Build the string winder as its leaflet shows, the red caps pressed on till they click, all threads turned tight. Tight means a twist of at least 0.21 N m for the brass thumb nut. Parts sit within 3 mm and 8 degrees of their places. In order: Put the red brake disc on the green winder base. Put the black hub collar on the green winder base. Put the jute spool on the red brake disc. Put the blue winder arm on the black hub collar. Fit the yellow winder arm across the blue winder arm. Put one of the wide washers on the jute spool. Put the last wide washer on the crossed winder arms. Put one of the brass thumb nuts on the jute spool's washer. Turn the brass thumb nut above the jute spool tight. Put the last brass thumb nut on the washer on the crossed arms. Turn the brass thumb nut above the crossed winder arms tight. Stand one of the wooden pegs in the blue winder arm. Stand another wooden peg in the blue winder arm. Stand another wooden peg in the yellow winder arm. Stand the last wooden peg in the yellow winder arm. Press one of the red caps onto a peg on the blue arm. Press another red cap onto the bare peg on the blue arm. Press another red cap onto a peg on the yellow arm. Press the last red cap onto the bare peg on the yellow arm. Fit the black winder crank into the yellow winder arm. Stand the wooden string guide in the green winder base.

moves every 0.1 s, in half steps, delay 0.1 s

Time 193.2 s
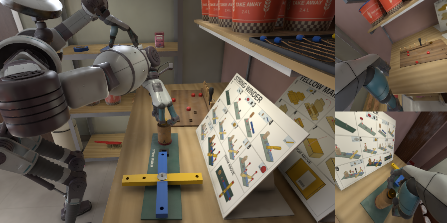C528 R497601412500600500533500406005t508539633i541574635m509556586e435541337 L441550530500600500409500459119t521514652i530370654m506370654e375504627

Rt507505499i496494498
Ri496496498
Rt507503499i496497498
Rt508503498i495497498
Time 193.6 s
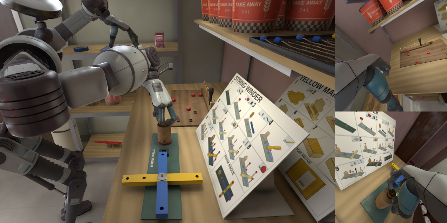C528 R497601412500600500533500406002t511541634i538572635m509556586e435541337 L441550530500600500409500459119t521514652i530370654m506370654e375504627

Rt509503498i494498498
Rt510503498i494498498
Rt510504497i494497497
Rt510505497i495496497
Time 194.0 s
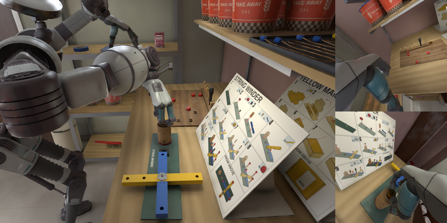C528 R497601412500600500534500406008t517537634i532575635m509556586e435542337 L441550530500600500409500459119t521514652i530370654m506370654e375504627

hold
Rt504498499i498502500
Rt502497499i499505500
Rt501497499i500505500
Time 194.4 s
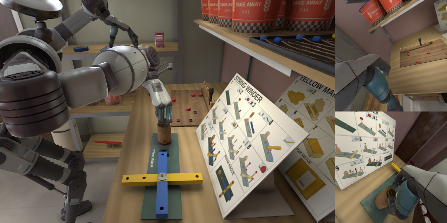C528 R497601412500600500534500406011t523535634i527578635m509556586e435542337 L441550530500600500409500459119t521514652i530370654m506370654e375504627

Rt496499500i504503500
Rt490501500i510499500
Rt485503500i513495500
Rt486505500i511494500
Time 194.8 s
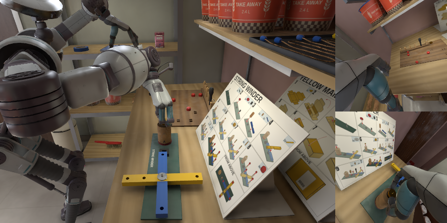C528 R498601412500600500533500406014t517534633i533581635m509556586e435541337 L441550530500600500409500459119t521514652i530370654m506370654e375504627

Rt493506500i505493500
Rt501508500i499492499
Rt506509499i495491498
Rt507507499
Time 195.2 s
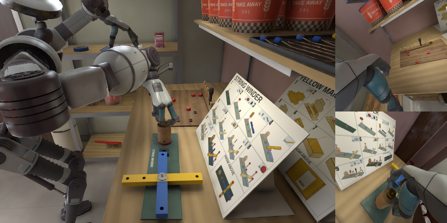C528 R498601412500600500533500406003t508541633i540572635m509556586e435541337 L441550530500600500409500459119t521514652i530370654m506370654e375504627

Rt506504499
Rt507503498i496497497
Rt508503498i495497497
Rt509503498i494498497
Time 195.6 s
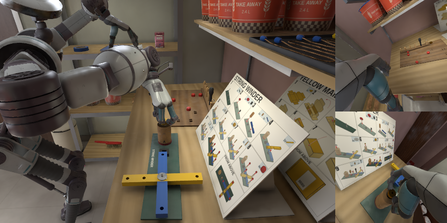C528 R497601412500600500533500406003t511540634i537572635m509556586e435542337 L441550530500600500409500459119t521514652i530370654m506370654e375504627

Rt509503498i494497498
Rt510504498i494497498
Rt510505497i495496497
Rt509506497i496496497
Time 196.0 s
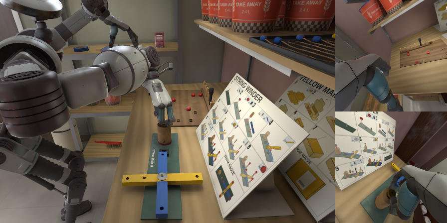C528 R497601412500600500534500406009t518537634i530576635m509556586e435542337 L441550530500600500409500459119t521514652i530370654m506370654e375504627

Rt505499499i497501500
Rt503498499i499504500
Rt502497499i500505500
Rt498498500i502504500
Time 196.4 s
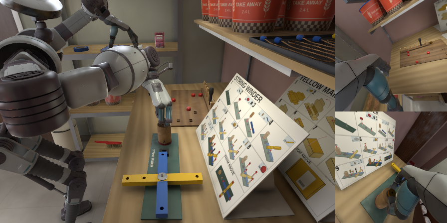C528 R497601412500600500534500406013t523534634i526579635m509556586e435541337 L441550530500600500409500459119t521514652i530370654m506370654e375504627

Rt492500500i507501500
Rt486502500i512497500
Rt485505500i513494500
Rt491506500i508493500
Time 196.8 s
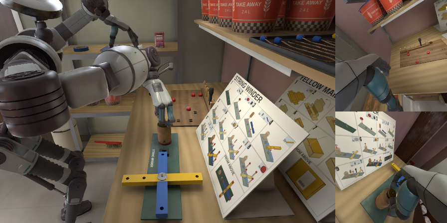C528 R498601412500600500533500406014t513534634i536580635m509556586e435541337 L441550530500600500409500459119t521514652i530370654m506370654e375504627

Rt499507499i502493499
Rt505508499i497491498
Rt506509498i495492497
Rt506505499i496495498
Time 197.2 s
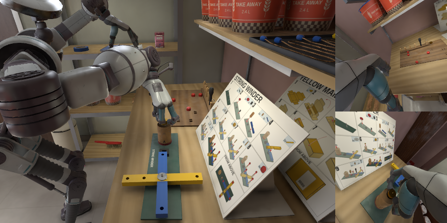C528 R497601412500600500533500406002t510541633i540571634m509556586e435541337 L441550530500600500409500459119t521514652i530370654m506370654e375504627

Rt506504499i496496498
Rt507503498i495497498
Rt508503498i494497498
Rt510503498i494498498
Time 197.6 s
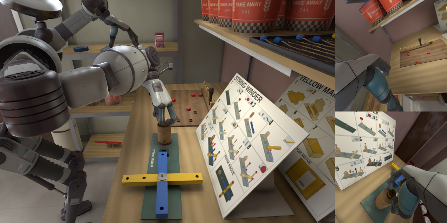C528 R497601412500600500533500406004t512540634i537572635m509556586e435541337 L441550530500600500409500459119t521514652i530370654m506370654e375504627

Rt510504498i494497498
Rt510505497i494497497
Rt509505497
Ri497495497
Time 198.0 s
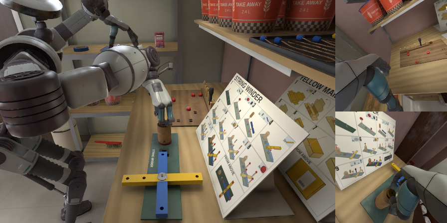C528 R497601412500600500534500406009t520537634i529576635m509556586e435542337 L441550530500600500409500459119t521514652i530370654m506370654e375504627

Rt503498499i498502500
Rt502497499i499505500
Rt500497499i501505500
Rt495499500i505503500
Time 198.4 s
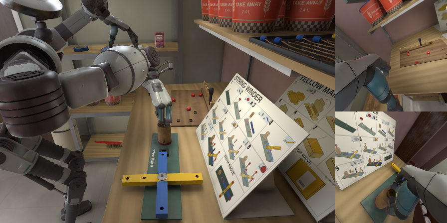C528 R497601412500600500534500406014t523534633i526580635m509556586e435541337 L441550530500600500409500459119t521514652i530370654m506370654e375504627

Rt489501500i511498500
Rt486504500i514495500
Rt488506500i510493500
Rt495506500i504493500
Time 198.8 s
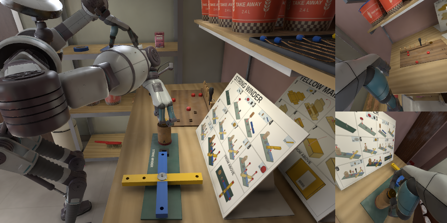C528 R498601412500600500533500406012t511535633i539579635m509556586e435541337 L441550530500600500409500459119t521514652i530370654m506370654e375504627

Rt502508499i498492498
Rt506509499i495492498
Rt507506499
Ri496496498
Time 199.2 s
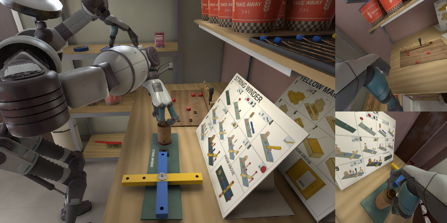C528 R497601412500600500533500406001t510542633i539571635m509556586e435541337 L441550530500600500409500459119t521514652i530370654m506370654e375504627

Rt507503499i496497498
Rt508503498i495497497
Rt509503498i494497498
Rt510503497i494497497
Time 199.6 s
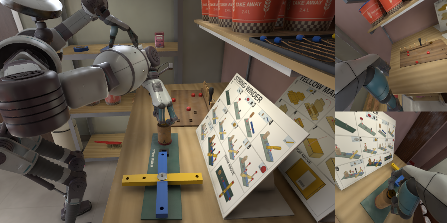C528 R497601412500600500533500406005t513539634i536573635m509556586e435542337 L441550530500600500409500459119t521514652i530370654m506370654e375504627

Rt510504497i494497497
Rt509505497i495496497
Rt508506498i496495498
Rt504498500i498501500
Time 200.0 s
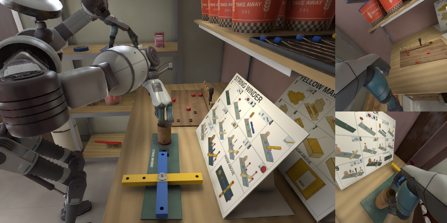C528 R497601412500600500534500406009t521536634i528577635m509556586e435542337 L441550530500600500409500459119t521514652i530370654m506370654e375504627

Rt502498499i499504500
Rt501497499i500505500
Rt497498499i503504500
Rt492500500i509500500
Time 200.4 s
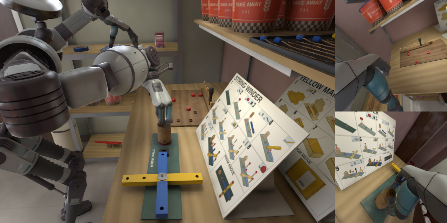C528 R498601412500600500533500406015t523533633i527581635m509556586e435541337 L441550530500600500409500459119t521514652i530370654m506370654e375504627

Rt486503500i513496500
Rt486505500i512494500
Rt492506500i506494500
Rt500507500i500493499
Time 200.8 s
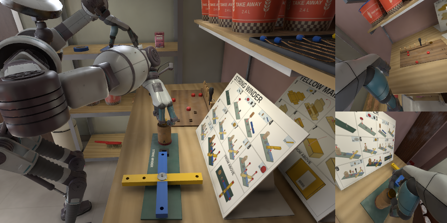C528 R497601412500600500533500406010t508536633i541577635m509556586e435541337 L441550530500600500409500459119t521514652i530370654m506370654e375504627

Rt505509499i496491498
Rt506509498i495492497
Rt506505499i496495498
Rt506504499i496497498
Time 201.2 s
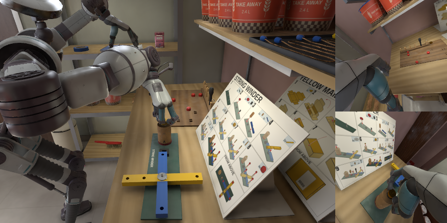C528 R497601412500600500533500406001t510542634i539571635m509556586e435541337 L441550530500600500409500459119t521514652i530370654m506370654e375504627

Rt508503498i496497498
Rt509503498i495497498
Rt510503497i494497497
Rt510504497i494497497
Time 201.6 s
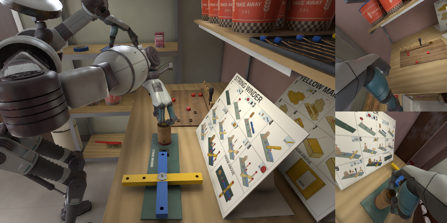C528 R497601412500600500533500406006t514539634i535574635m509556586e435542337 L441550530500600500409500459119t521514652i530370654m506370654e375504627

Rt510505497i494497497
hold
Rt507506497i497495498
Rt503498499i498503500
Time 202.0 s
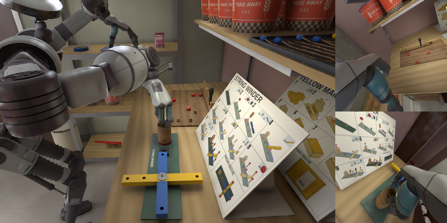C528 R497601412500600500534500406010t521536634i528577635m509556586e435542337 L441550530500600500409500459119t521514652i530370654m506370654e375504627

Rt502497499i499505500
Rt500497499i502505500
Rt494499500i507502500
Rt488501500i512498500
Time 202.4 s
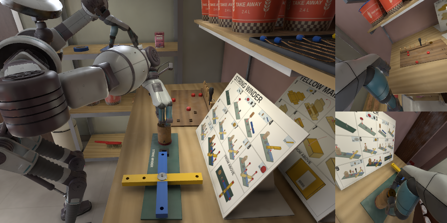C528 R498601412500600500533500406015t523533633i528582635m509556586e435541337 L441550530500600500409500459119t521514652i530370654m506370654e375504627

Rt485504500i513494500
Rt489506500i508494500
Rt496507499i502493499
Rt503509499i497492498
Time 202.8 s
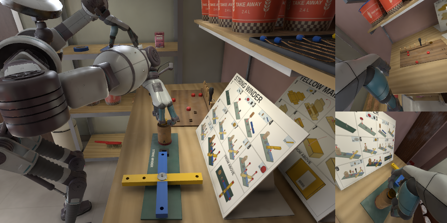C528 R497601412500600500533500406008t508537633i541576635m509556586e435541337 L441550530500600500409500459119t521514652i530370654m506370654e375504627

Rt506509499i495491498
Rt507505499i496494498
Ri496496498
Rt507503499i496497498
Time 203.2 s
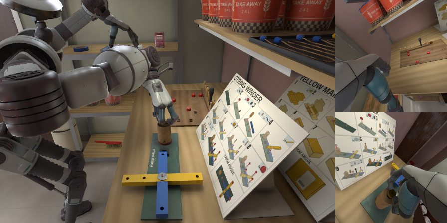C528 R497601412500600500533500406001t510542633i539571635m509556586e435541337 L441550530500600500409500459119t521514652i530370654m506370654e375504627

Rt508503499i495497498
Rt509503498i494498497
Rt510503497i494497497
Rt510504497i494497497
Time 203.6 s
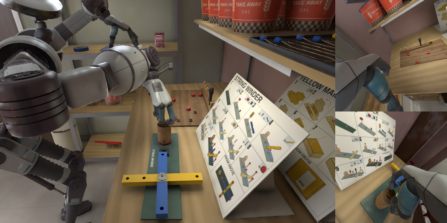C528 R497601412500600500534500406007t515538634i534575635m509556586e435542337 L441550530500600500409500459119t521514652i530370654m506370654e375504627

Rt510505498i495496498
hold
Rt504498500i497502500
Rt502497500i499505500
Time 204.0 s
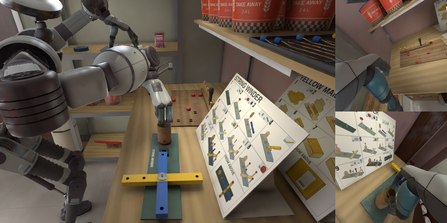C528 R497601412500600500534500406010t522536634i527577635m509556586e435542337 L441550530500600500409500459119t521514652i530370654m506370654e375504627

Rt501497499i500505500
Rt497498499i505503500
Rt491501500i510499500
Rt486503500i513495500
